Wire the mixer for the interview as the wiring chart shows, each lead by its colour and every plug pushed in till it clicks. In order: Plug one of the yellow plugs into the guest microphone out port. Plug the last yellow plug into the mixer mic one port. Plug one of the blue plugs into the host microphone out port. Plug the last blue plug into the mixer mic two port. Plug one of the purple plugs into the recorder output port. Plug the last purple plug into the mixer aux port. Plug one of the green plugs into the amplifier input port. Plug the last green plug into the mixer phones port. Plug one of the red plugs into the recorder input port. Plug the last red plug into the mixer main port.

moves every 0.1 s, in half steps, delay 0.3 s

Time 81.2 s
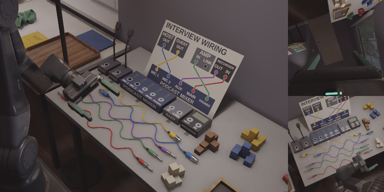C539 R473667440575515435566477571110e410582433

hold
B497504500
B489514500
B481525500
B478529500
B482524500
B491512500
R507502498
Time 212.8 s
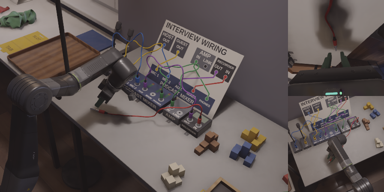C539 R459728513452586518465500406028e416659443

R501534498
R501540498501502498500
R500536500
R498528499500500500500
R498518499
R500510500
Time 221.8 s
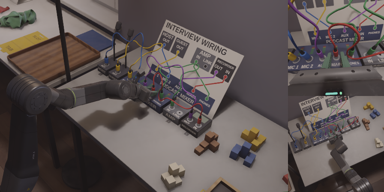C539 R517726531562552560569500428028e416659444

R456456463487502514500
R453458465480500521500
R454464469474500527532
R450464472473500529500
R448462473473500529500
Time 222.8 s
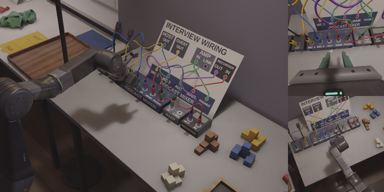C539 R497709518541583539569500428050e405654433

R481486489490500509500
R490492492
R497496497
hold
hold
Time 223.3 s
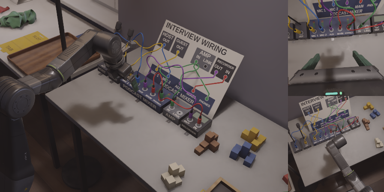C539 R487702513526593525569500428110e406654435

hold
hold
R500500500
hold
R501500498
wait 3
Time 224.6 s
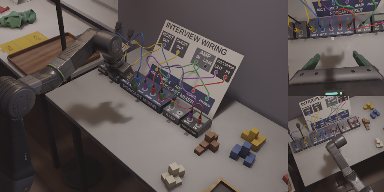C539 R487702513525594524569500428110e406654435

hold
hold
hold
hold
hold
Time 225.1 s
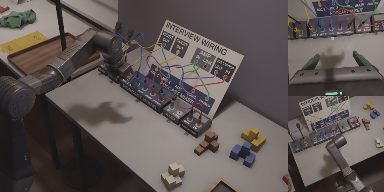C539 R487702513525594524569500428110e406654435

done
